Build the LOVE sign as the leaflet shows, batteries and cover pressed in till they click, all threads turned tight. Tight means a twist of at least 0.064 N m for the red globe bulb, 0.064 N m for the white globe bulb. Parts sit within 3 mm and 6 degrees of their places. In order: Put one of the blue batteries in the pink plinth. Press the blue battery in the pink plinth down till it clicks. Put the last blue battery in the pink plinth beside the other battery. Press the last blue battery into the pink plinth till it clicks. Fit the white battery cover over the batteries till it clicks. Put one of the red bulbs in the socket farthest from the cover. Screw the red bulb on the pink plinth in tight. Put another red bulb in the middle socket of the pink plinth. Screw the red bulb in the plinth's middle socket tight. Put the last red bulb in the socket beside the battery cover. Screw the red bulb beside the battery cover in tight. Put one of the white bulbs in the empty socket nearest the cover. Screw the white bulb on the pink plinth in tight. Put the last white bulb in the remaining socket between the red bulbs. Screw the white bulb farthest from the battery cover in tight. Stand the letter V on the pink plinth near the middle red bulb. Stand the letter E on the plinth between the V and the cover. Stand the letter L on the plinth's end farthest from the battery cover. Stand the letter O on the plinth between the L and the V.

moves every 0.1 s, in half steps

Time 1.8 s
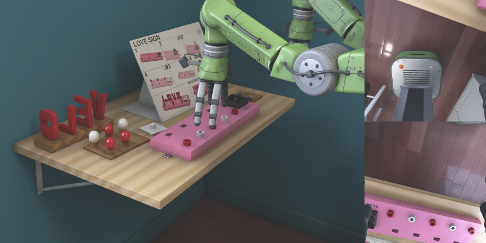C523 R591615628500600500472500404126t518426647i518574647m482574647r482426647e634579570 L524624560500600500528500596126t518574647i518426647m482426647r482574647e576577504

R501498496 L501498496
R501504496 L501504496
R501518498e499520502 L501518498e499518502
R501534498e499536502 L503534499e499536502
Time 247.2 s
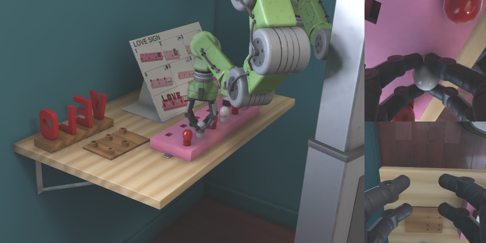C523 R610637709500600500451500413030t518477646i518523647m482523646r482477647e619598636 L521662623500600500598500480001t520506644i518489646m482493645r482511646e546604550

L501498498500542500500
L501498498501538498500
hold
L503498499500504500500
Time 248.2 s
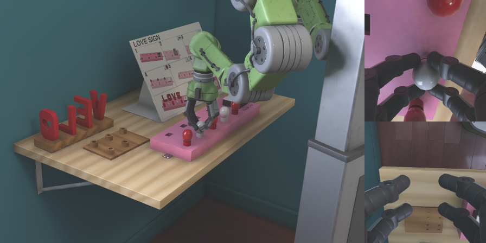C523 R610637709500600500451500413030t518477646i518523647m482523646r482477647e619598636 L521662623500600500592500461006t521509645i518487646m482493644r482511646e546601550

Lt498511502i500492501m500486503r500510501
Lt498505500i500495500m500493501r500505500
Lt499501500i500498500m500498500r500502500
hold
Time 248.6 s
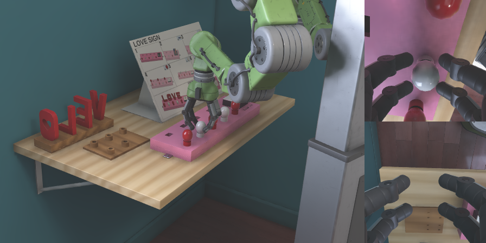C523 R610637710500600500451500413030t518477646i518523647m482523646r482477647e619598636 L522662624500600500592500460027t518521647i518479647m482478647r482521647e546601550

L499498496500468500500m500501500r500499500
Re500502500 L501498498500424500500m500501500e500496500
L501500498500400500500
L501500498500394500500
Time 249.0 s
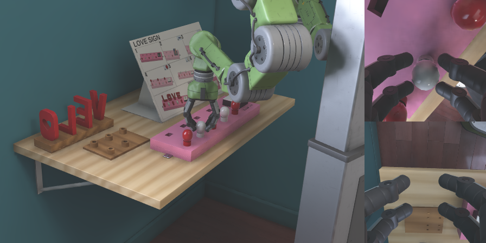C523 R610637709500600500451500413030t518477646i518523647m482523646r482477647e619598636 L522662623500600500600500505026t518521647i518479647m482479647r482520647e546601551

L501500498499392502500
L501498498499392502500
L501500496502394501500
L499498497502394501500
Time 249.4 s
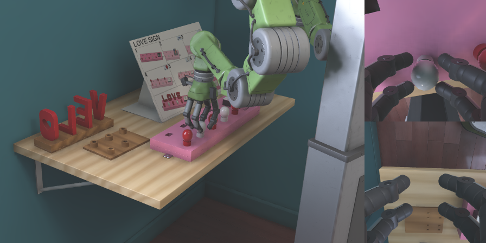C523 R610637709500600500451500413030t518477646i518523647m482523646r482477647e619598636 L522662623500600500565500576026t518521647i518479647m482479647r482520647e546605550

L499498497500392500500
L501500498500392500500
L501500498500392500500
L500498500500392500500
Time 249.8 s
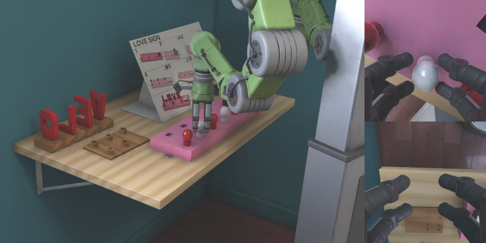C523 R610637709500600500451500413030t518477646i518523647m482523646r482477647e619598636 L521662623500600500490500600026t518521647i518479647m482479647r482520647e546608551

L501500498500392500500
L501500498500394500500
L501498498500424500500
L501498498500468500500
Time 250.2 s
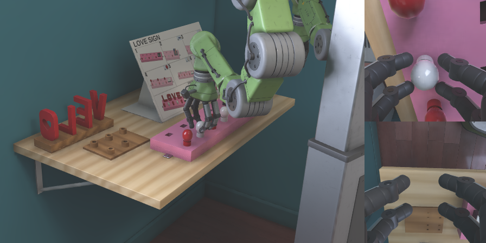C523 R610637709500600500451500413030t518477646i518523647m482523646r482477647e619598636 L522662623500600500427500568026t518521647i518479647m482479647r482520647e546611551

hold
hold
Lt500498500i500501500m500502500r500499500
Lt500494500i500505500m500505500r500495500
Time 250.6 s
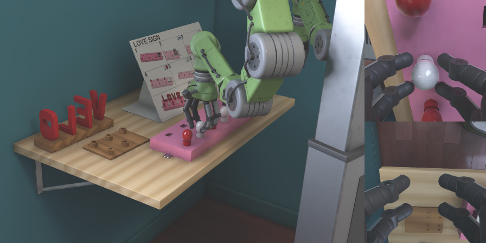C523 R610637709500600500451500413030t518477646i518523647m482523646r482477647e619598636 L522662623500600500425500567024t518520647i518479647m482480647r482520647e546611551

Lm500505500
Lt500494500i500505500m500505500r500495500
Lt500494500i500505500m500506500r500495500
Lt500494500i500505500m500505500r500495500
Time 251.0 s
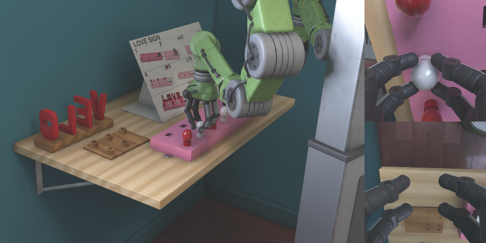C523 R610637709500600500451500413030t518477646i518523647m482523646r482477647e619598636 L522662623500600500426500567011t518512647i518485647m482486647r482514647e546611551

Lt500499500i500505500m500506500r500495500
Li500506500m500501500r500498500
Lt500495498i500504498m500505498r500496498
Lt500492497i500507497m500508496r500493497
Li500506497
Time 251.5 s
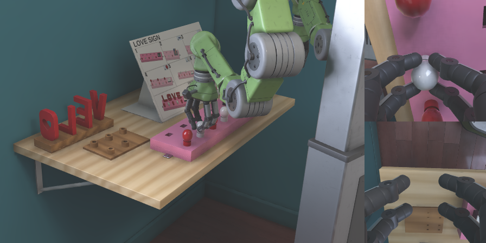C523 R610637709500600500451500413030t518477646i518523647m482523646r482477647e619598636 L522662623500600500426500567005t519510647i518489647m482489647r482512646e546611551

L501500498500528500500i500506497
L501498498500564500500
L501498498500560500500
Li500508497m500506498r500493497
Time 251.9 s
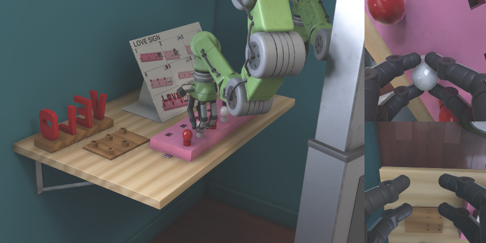C523 R610637709500600500451500413030t518477646i518523647m482523646r482477647e619598636 L522662623500600500450500587003t520507645i518487646m482492645r482511646e546610551

Lt498497499i500509497m500506498r500492497
Lt498496498i500510496m500506497
L499498497500504500500r500492497
L499498497500536500500
L499498497500582500500i500511496m500506497r500492496
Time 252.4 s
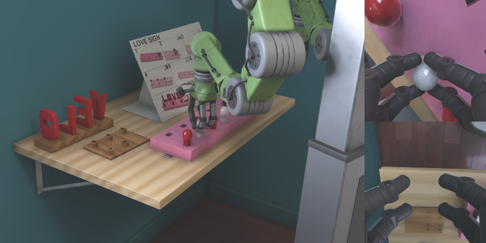C523 R610637709500600500451500413030t518477646i518523647m482523646r482477647e619598636 L522663623500600499462501592001t520505645i518488646m482494645r482510646e546610551

L497498497503610499500t498497499r500492497
L497496497503616499500
L496494501502586501500
L497494501500540500500t497503502i500512496m500499500r500488496
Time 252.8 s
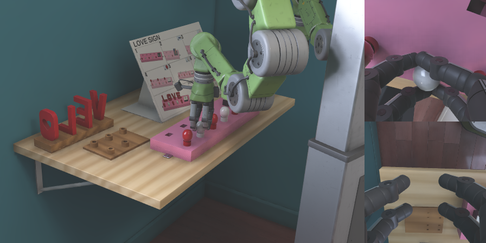C523 R610637709500600500451500413030t518477646i518523647m482523646r482477647e619598636 L522663623500600500533500594000t522496641i518487647m482502642r482512647e546607550

hold
hold
Lt498504503i500514495m500499501r500487495
Lt498507503i500511496m500496501r500490496
L497496503t498514504i500503498m500488503r500498498
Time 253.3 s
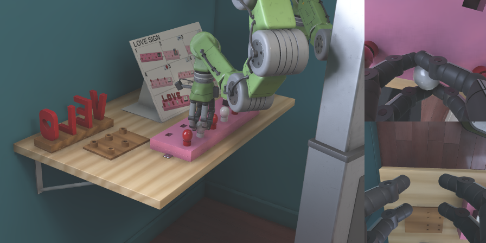C523 R610637709500600500451500413030t518477646i518523647m482523646r482477647e619598636 L522663623500600499536500593000t522496641i518487647m482502642r482512647e546607550

Lt498521505i500496499m500481504r500505499
Lt498524506i500494500m500479505r500507500
Lt498526507m500479504r500507500
Lt498519503m500485502
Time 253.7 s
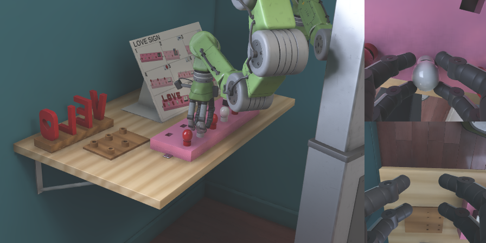C523 R610637709500600500451500413030t518477646i518523647m482523646r482477647e619598636 L521662623500600500537500593023t520521647i518481647m482481647r482519647e546607551

L501500498500502500500t498504500m500495500
Lt498497500m500501500
L501498496m500504500
Lm500503500
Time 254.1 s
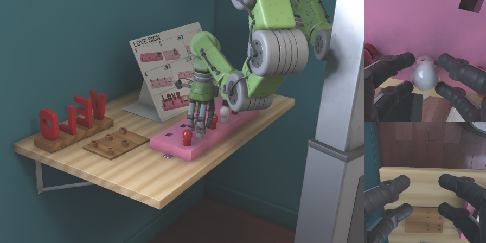C523 R610637709500600500451500413030t518477646i518523647m482523646r482477647e619598636 L522662623500600500538500593024t518521647i518481647m482479647r482520647e546607551

hold
hold
L501478498t500501500i500498500m500499500r500501500
L498456499500496500500
L481438506502480501500
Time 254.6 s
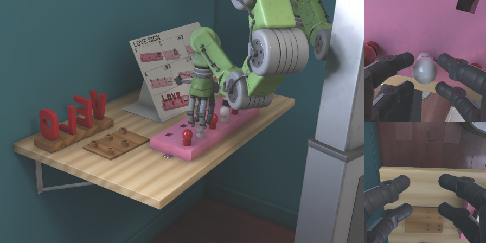C523 R610637710500600500451500413030t518477646i518523647m482523646r482477647e619598636 L521658624500600500537500593025t518521647i518480647m482479647r482520647e546605551

L457432513501458503500
L428440524503430503500
L409456532503410503500
Re500502500 L399468535504402501500e457488563
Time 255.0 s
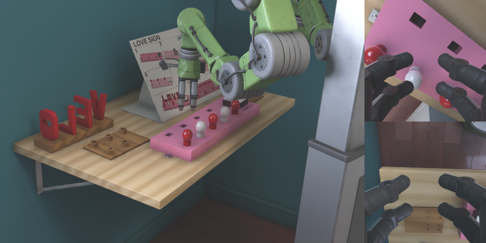C523 R610637709500600500451500413030t518477646i518523647m482523646r482477647e619598636 L507646629498600502490498599026t518521647i518479647m482479647r482521647e541602561

L398474537506400502500
L398480537508400503500
L399484535508400503500
L399486535509400503500
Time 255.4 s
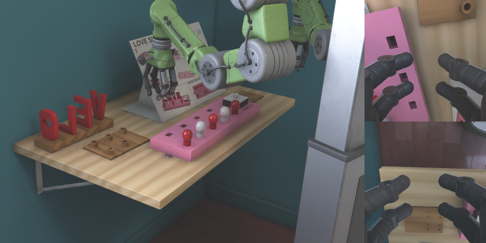C523 R610637709500600500451500413030t518477646i518523647m482523646r482477647e619598636 L485641638496600503424495565026t518521647i518479647m482479647r482521647e529601574

L399488535509400503500
L401492536510402501500
L400494537513402500500
L398496537513400500500
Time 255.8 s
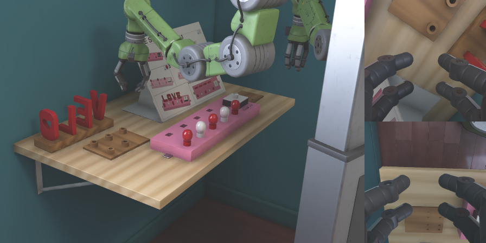C523 R610637709500600500451500413030t518477646i518523647m482523646r482477647e619598636 L463639646493600506400493496026t518521647i518479647m482479647r482521647e515599586

L399500535513400500500
L405508535513406500500
L417516531513416500500
L442524522513440500500
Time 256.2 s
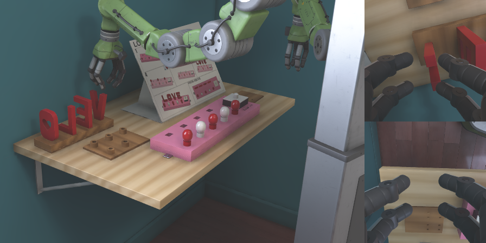C523 R610637709500600500451500413030t518477646i518523647m482523646r482477647e619598636 L442641654490599507427497432026t518521647i518479647m482479647r482521647e502592595

L464528513508462501500
L485520506506482502500
hold
hold
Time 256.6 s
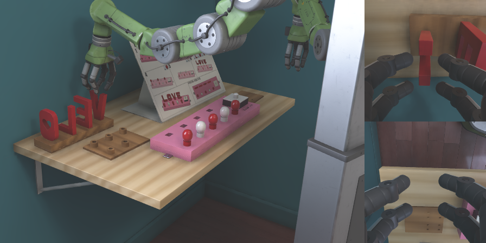C523 R610637709500600500451500413030t518477646i518523647m482523646r482477647e619598636 L437645656488599509440500420026t518521647i518479647m482479647r482521647e499591596

hold
hold
hold
L501514498t500498500i500502500m500502500r500499500
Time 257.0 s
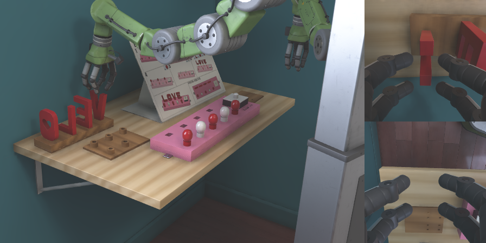C523 R610637709500600500451500413030t518477646i518523647m482523646r482477647e619598636 L437645656488599509440500420026t518521647i518479647m482479647r482521647e499592596

L501528496
L501536496
L501538496r500499500
L501530498
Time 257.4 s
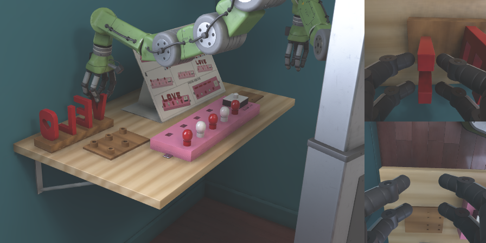C523 R610637709500600500451500413030t518477646i518523647m482523646r482477647e619598636 L437654656488599509440500420022t518519647i518481647m482481647r482520647e500593596

L503520499
L503508499
hold
L501498496
hold
Lt500496500i500503500m500504500r500497500
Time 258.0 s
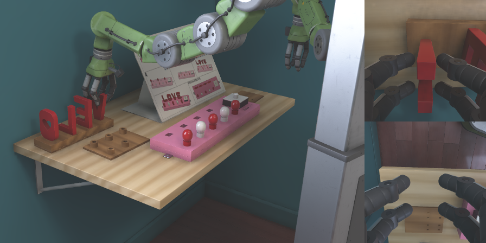C523 R610637709500600500451500413030t518477646i518523647m482523646r482477647e619598636 L437655656488599509440500420022t518519647i518481647m482481647r482519647e500594596

Lt500494500i500505500m500506500r500495500
Lt500494500i500506500r500495500
Lt500494500i500506500m500506500r500495500
Lt500499500i500501500m500503500r500495500
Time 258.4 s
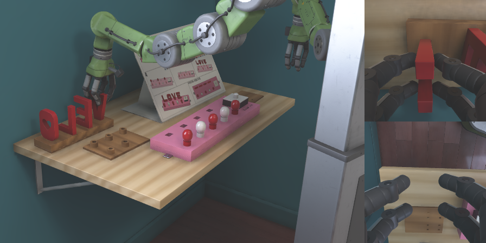C523 R610637709500600500451500413030t518477646i518523647m482523646r482477647e619598636 L437655656488599509440500420013t518514648i518485648m482486648r482515647e500594596

Lt500492496i500511495m500511495r500490496
Lt500484492i500522489m500522489r500479490
Lt500478489i500530484m500530483r500471484
L501496498r500472485
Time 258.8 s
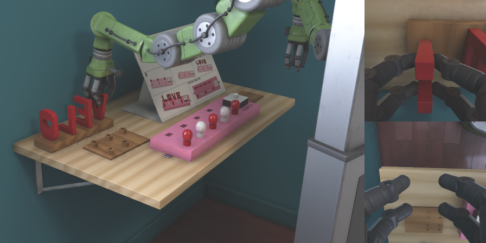C523 R610637709500600500451500413030t518477646i518523647m482523646r482477647e619598636 L437655656488599509440500420010t518512646i518486646m482487646r482513646e500594596

L501484498
L503470499500502500500t500480490
L507454498498504499500
L520444498498510499500
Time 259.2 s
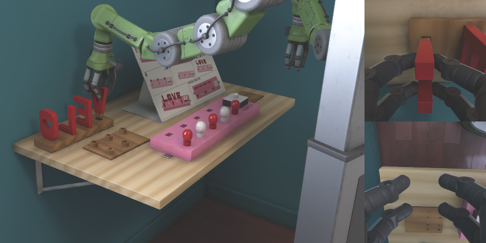C523 R610637709500600500451500413030t518477646i518523647m482523646r482477647e619598636 L438648656488599509438500422010t518512646i518486646m482487646r482513646e500593596

L557450501498528499500
L596466504497548497500
L617476505495560496500
L623484505495564496500
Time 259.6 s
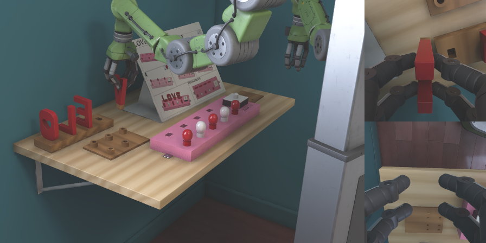C523 R610637709500600500451500413030t518477646i518523647m482523646r482477647e619598636 L455642657492599510417499444010t518512646i518486646m482487646r482513646e509598593

L625490505497566497500
L625492505499566497500
L625494505499566497500
L625496505499566496500
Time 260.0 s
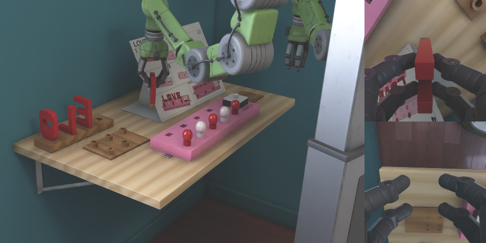C523 R610637709500600500451500413030t518477646i518523647m482523646r482477647e619598636 L485639658499599511400499495010t518512646i518486646m482487646r482513646e522602589

L625498505501566496500
L623504505503566497500
L618512503503562497500
L605520502503556497500
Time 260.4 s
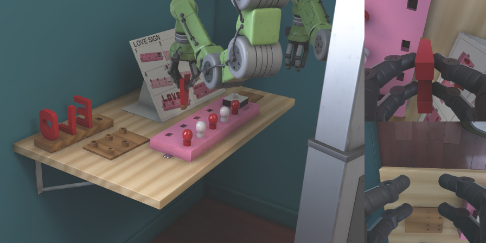C523 R610637709500600500451500413030t518477646i518523647m482523646r482477647e619598636 L511641659506599512409500540010t518512646i518486646m482487646r482513646e532605584

L576528501503540497500
L545532499503524499500
L520522498
hold
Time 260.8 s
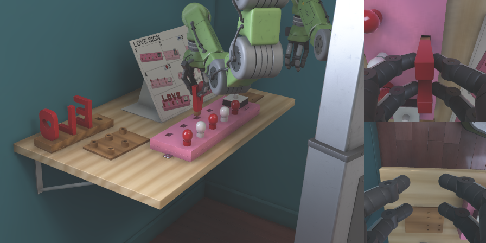C523 R610637710500600500451500413030t518477646i518523647m482523646r482477647e619598636 L520646660508599512416500554010t518512646i518486646m482487646r482513646e537608582

L501498498501500498500
hold
L501500498
L499510497500504500500
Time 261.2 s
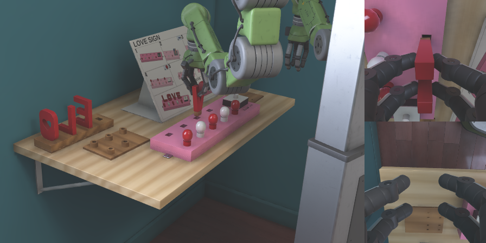C523 R610637709500600500451500413030t518477646i518523647m482523646r482477647e619598636 L520647660509599512416501555010t518512646i518486646m482487646r482513646e536608582

L498518499500506500500
L500520500
L501520498
L501518498
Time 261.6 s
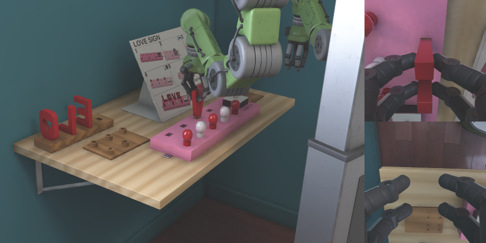C523 R610637710500600500451500413030t518477646i518523647m482523646r482477647e619598636 L520651660509599512418501557010t518512646i518486646m482487646r482513646e537609581

L499518497
L499510497
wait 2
Lt500485493i500522490m500522490r500479490
Lt500495498i500508497m500508497r500492497
Lt500501500i500499500m500499500r500501500
Lt500501500i500499500m500499500r500501500
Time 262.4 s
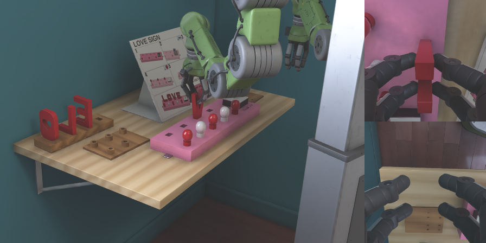C523 R610637709500600500451500413030t518477646i518523647m482523646r482477647e619598636 L520653660509599512418501557013t518514647i518485647m482486647r482515646e537610581

Lt500502500i500498500m500499500r500502500
Lt500502500i500498500m500498500r500502500
Lt500505500i500496500m500496500r500504500
Lm500496500r500504500
Li500498500r500502500
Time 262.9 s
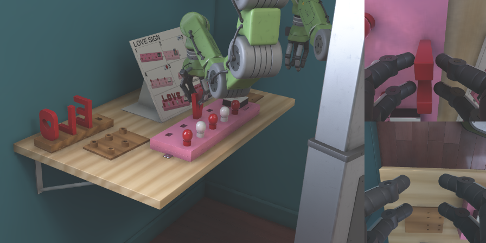C523 R610637710500600500451500413030t518477646i518523647m482523646r482477647e619598636 L520653660509599512418501557022t518519647i518481647m482482647r482519646e537610581

Lr500501500
hold
hold
L501478498t500502500i500499500m500498500r500502500
L501452498
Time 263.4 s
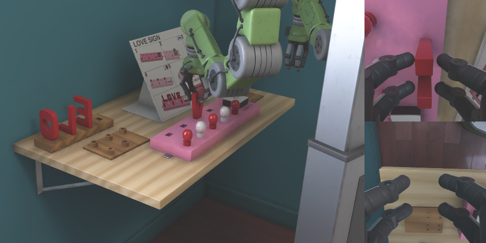C523 R610637710500600500451500413030t518477646i518523647m482523646r482477647e619598636 L520650660509599512418501557024t518520647i518480647m482480647r482520647e537610581

L499424497
L491410495499498502500
L452430486497478501500
L410460477496458501500
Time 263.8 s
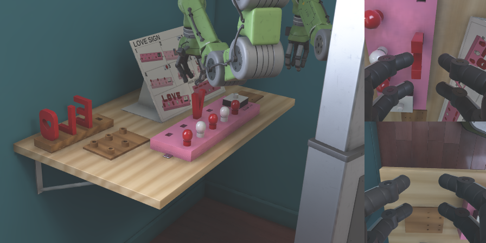C523 R610637709500600500451500413030t518477646i518523647m482523646r482477647e619598636 L513635659507599512412500547026t518521647i518479647m482479647r482521647e535603584

L386484475496448501500
L380496473496444501500
L382502474496444501500
L383504472497444501500
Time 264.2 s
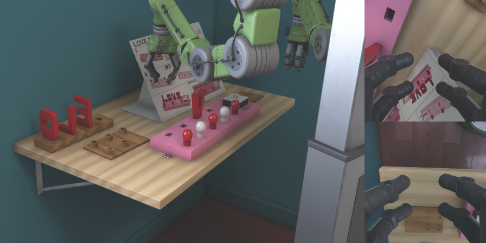C523 R610637710500600500451500413030t518477646i518523647m482523646r482477647e619598636 L487634654503599511400502508026t518521647i518479647m482479647r482521647e525601586

L383504472499444504500
L385506473499442504500
Re499502502 L385506473501442504500e449488508
L383508472501444504500
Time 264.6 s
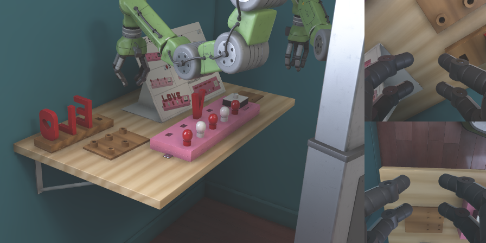C523 R610637709500600500451500413030t518477646i518523647m482523646r482477647e619598636 L462636648496599510406500465026t518521647i518479647m482479647r482521647e514599588

L384510475503444503500
L386510475503446503500
L390512475502448505500
L400512476504452506500
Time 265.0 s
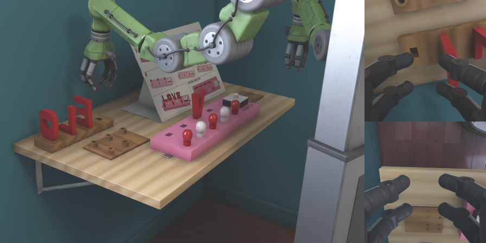C523 R610637709500600500451500413030t518477646i518523647m482523646r482477647e619598636 L437639643491599509427500431026t518521647i518479647m482479647r482521647e501595589

L426514483505462504500
L449514489503474503500
L475508493501488503500
L494502498501496503500
